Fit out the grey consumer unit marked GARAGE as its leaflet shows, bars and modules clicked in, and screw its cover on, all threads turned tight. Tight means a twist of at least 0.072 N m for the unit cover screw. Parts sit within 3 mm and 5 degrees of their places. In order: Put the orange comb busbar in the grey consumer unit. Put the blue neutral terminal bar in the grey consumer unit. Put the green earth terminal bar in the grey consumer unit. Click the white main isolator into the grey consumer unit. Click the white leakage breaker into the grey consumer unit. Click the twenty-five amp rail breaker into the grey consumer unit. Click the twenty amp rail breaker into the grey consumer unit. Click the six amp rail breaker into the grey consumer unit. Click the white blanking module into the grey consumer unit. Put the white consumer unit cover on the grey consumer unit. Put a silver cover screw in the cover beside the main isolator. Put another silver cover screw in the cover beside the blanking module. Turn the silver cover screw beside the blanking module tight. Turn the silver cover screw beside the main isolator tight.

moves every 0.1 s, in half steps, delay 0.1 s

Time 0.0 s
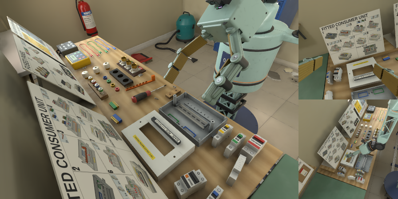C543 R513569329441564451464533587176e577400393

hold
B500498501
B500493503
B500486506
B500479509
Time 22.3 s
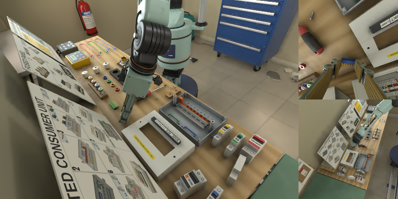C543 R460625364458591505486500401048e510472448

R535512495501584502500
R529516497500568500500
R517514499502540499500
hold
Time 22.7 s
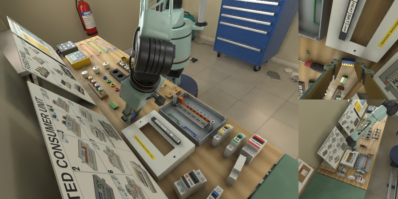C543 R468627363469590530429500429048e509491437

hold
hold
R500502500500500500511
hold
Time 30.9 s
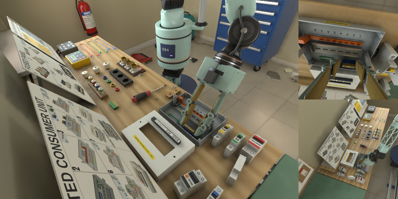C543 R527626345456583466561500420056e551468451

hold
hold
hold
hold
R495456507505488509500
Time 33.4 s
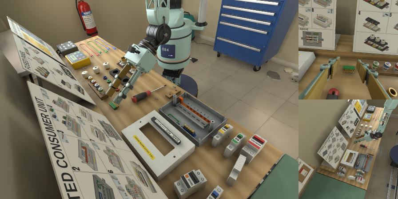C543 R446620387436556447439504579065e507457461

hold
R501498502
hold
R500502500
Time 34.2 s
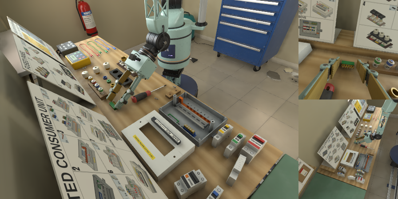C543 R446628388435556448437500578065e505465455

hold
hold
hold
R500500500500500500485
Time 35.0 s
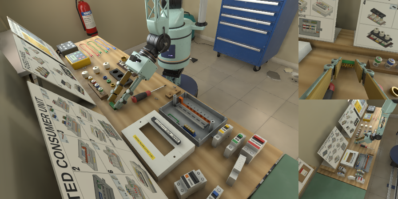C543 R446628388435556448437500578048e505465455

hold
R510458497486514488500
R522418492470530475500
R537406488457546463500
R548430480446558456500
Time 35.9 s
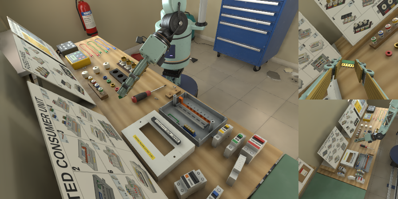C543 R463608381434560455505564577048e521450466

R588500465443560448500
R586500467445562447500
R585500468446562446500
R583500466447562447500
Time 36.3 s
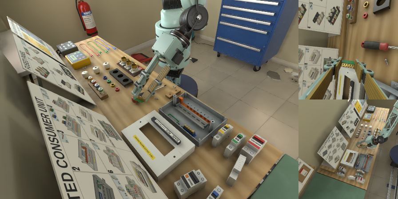C543 R482608374437566460559575530048e533449466

R582500468449564446500
R583500469449564446500
R580502469452566446500
R577510471455568447500
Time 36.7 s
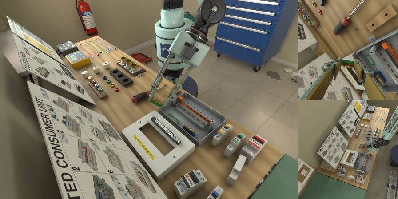C543 R500609368445574462583546468048e540449467

R562534475460568447500
R548556480467564452500
R526566487479542468500
R509562495490518485500
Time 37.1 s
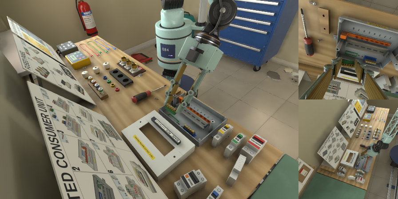C543 R513619363454582466562503422048e544455462

R498538501496504495500
hold
R500500503
hold
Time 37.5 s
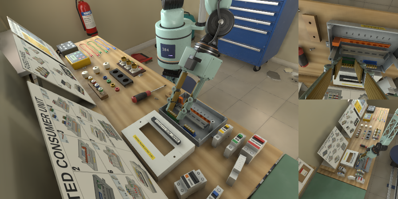C543 R513623363455583466561500421048e544457459

hold
hold
R500506500
R500510500
R500512500
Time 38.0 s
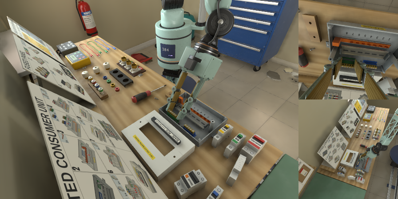C543 R513624363455583466561500421048e544457459

R500510500
R500512500500500497500
R500514500
R500518500
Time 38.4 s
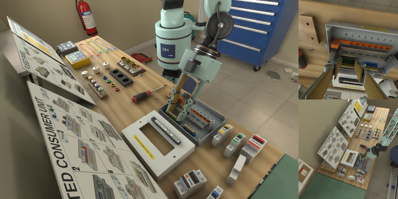C543 R513626363455583466561500420048e544459458

R500522500
hold
R500520500503500497500
hold
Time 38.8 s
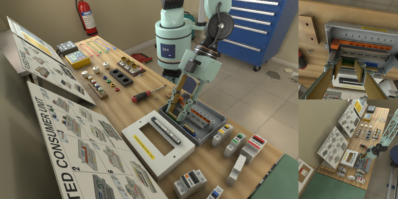C543 R513626363455582465561500421048e544459458

hold
R498510501
R500502500503500497510
R500500500503500497507
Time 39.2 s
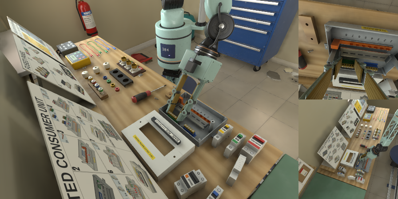C543 R513626363455582465561500421048e544459458

R500500497
hold
R498500501500500497500
hold
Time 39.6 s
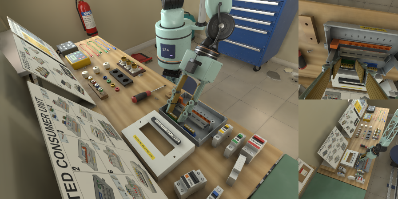C543 R514626362455583466560500420056e544459458

hold
hold
hold
R507462499499504496500
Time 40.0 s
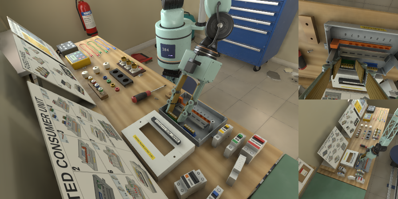C543 R514626362456583466560500420055e544459458

R516426497498512491500
R530428486496524483500
R543464468496536473503
R553486455496544467500
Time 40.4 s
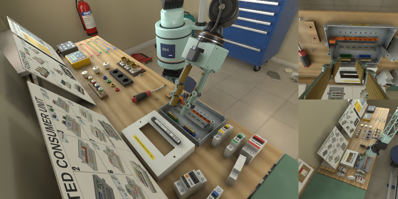C543 R519614359461587471546491411056e543453463

R562484450495546463500
R570488444495548458500
R575486440492552455500
R579484436492556452500
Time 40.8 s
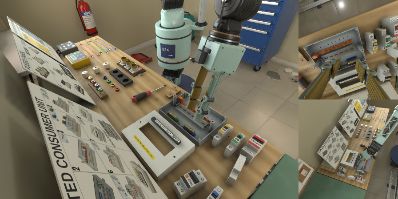C543 R531611350475595479512482402059e543457460

R583484433493558449500
R583486431491560448500
R583482431490560449503
R583482431489560448500
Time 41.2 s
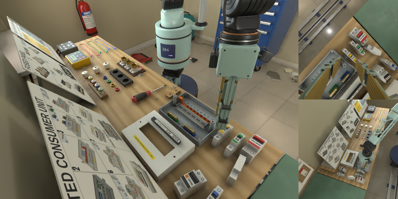C543 R549608336499598481463482409059e542463454

R581484432489560448500
R570494441491552453500
R556516455493540462500
R531524472494524477500
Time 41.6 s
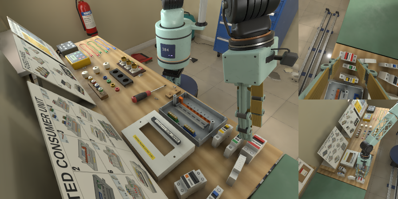C543 R565605323520594472426496433062e541468450

R511514488
hold
R500500500497500497500
hold
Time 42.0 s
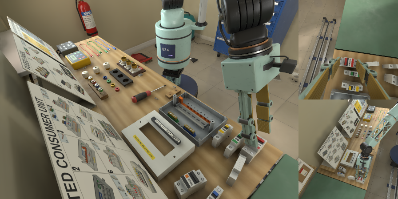C543 R568608320524592468421500439062e540470448

hold
R500508500
R500520500
R500530497
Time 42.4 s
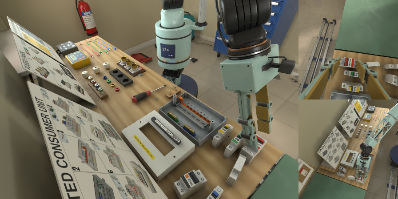C543 R568610320525591468421500439062e540471448

R500532497499502498500
R499522498
hold
R500500500
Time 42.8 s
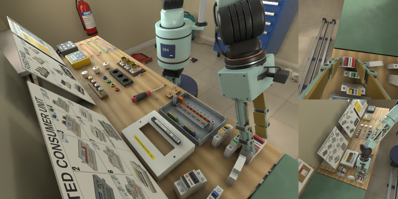C543 R568614320525591467420500440062e540473446

R500500500500500500484
hold
hold
hold
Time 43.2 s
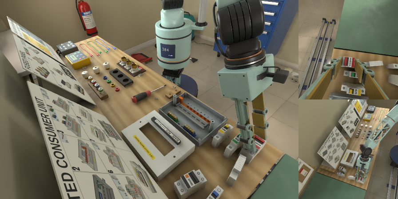C543 R568614320525591467420500440046e540473446

R502500499500500500484
hold
hold
hold
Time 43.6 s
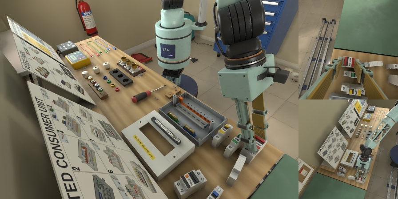C543 R568614320525591467420500440044e540473446

hold
hold
R500452500
R498406501
R492378509
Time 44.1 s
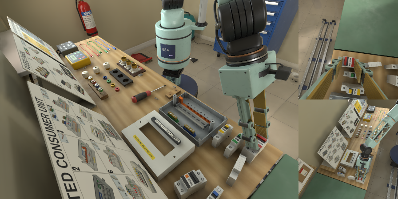C543 R568609320526591467420500440044e540471447

R483394514
R462420536
R440444559
R425476573
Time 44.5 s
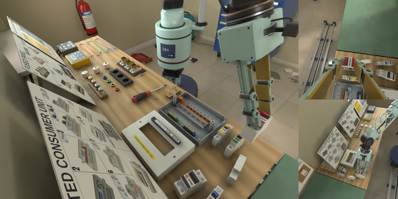C543 R562588325525591467420500440044e537459457

R421492577
R418500579
R419502581
R423510577
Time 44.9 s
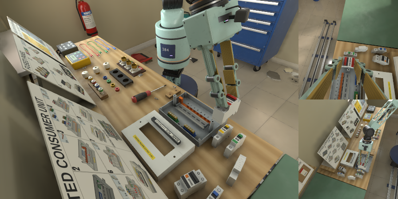C543 R545586342526590466420500440044e528447469

R430526566
R457558540
R488580510
R507588492
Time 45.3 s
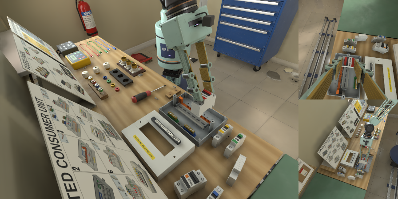C543 R533594353526590466420501440044e521443474

R508572491
R503538495498500501500
R502514499
hold
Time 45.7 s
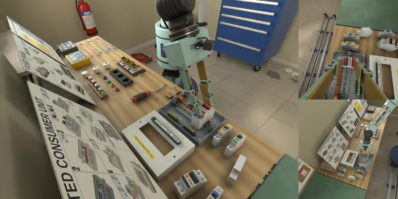C543 R534607351525591467421500439044e521450466

R500498500
hold
hold
hold
R500498500
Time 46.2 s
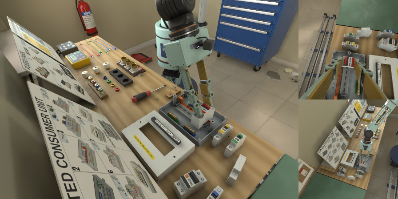C543 R534607351525591467421500439044e521450466

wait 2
R500508497
R500518497
R500522497
R502516499
R500514500
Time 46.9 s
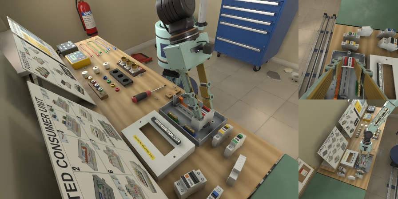C543 R535610351525591467420500439044e521452464

R500512500
R500516500
R502520499
hold
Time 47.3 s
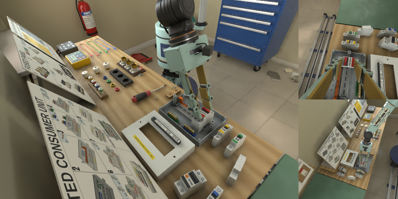C543 R535611351526591467420500439044e520452464

R502520499
hold
R502520499500500500500
hold
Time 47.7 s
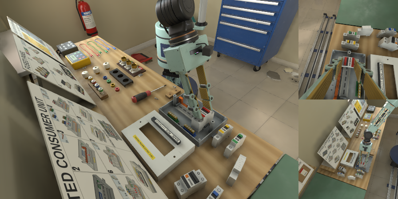C543 R535611351526591466420500439044e520452464

hold
R502524499
R502528499
hold
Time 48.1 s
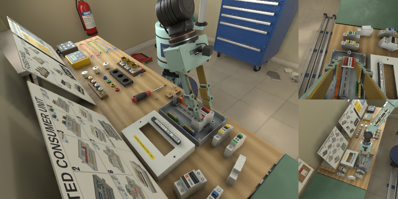C543 R535611351526591466420500439044e520453463

hold
R502514499
R502502499501500502512
R502500499
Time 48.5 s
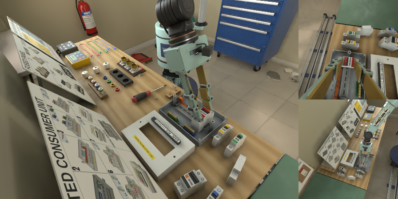C543 R535611351526591467420500439044e521453464

hold
R500500500
hold
hold
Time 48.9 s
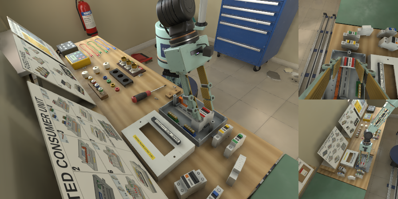C543 R535611351525591467420500439056e521453463

R496464488499502498500
R490434475499504498500
R479444448497508500500
R469486420499510498503
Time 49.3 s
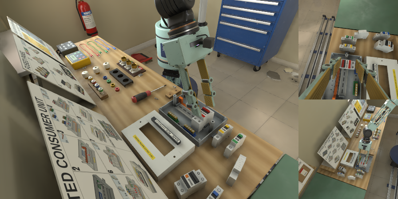C543 R533602347525591466419500441056e521450466

R465508405499510498500
R463504406496510498500
R465502405494512499500
R462506405493512498500
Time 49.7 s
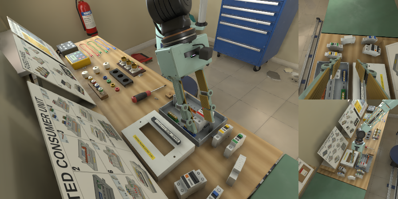C543 R526602328523590464415501447059e518459458

R465506405492512499500
R465504405492512499500
R466504404492512499503
R466508410492512499500
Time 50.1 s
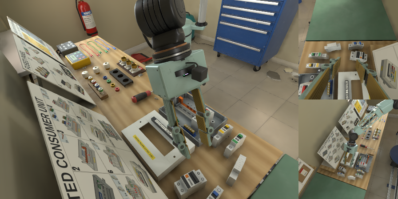C543 R518603306521590461411501455060e514476445

R474520429
R481534451494506499500
R490528475
hold
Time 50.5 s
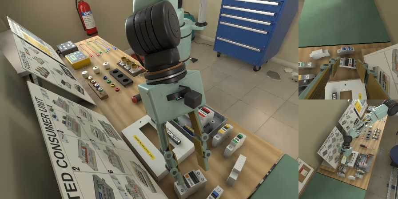C543 R513607295520589459409501459062e512486438

R500500500
hold
hold
R500498500
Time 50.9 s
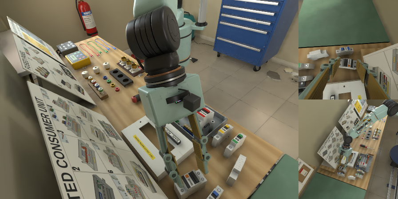C543 R513608295519588457409500459062e512487438

R500506500
R500520500498500501500
R500530500
R500530500
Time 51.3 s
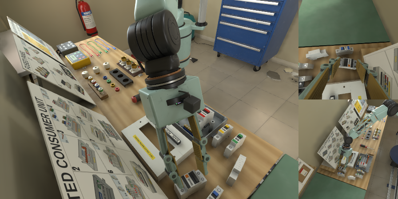C543 R513611295519588457409500459062e512488438

R500524500
hold
hold
hold
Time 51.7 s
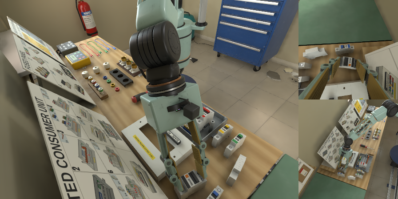C543 R513614295519588457409500459062e512489437

R500502500500500500484
R500500500
hold
hold
